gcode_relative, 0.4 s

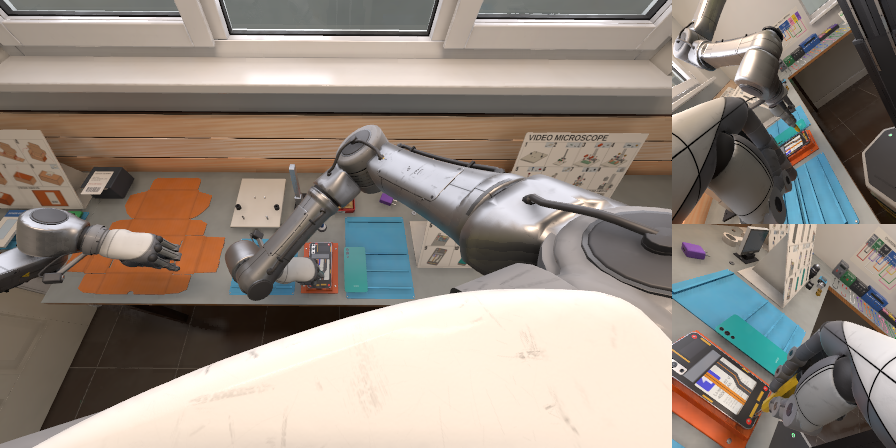R 365 -11 120, 0 -6 -100, -23 -97 6, 4, tips 17 42 133, 26 62 135, 7 62 135, -11 36 73. L 452 302 240, -9 -29 -95, 30 91 -30, 0, tips 23 -48 87, 19 -50 134, 6 -47 80, -11 -44 71. Base. Head -18 60. Camera 119 -17 837, 47 -16 -87, -31 -95 0

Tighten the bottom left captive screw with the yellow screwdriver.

T1 G91 G1 X-0.2 Y0.2 Z-4.7 A0.0 B0.0 C0.0 S0.0
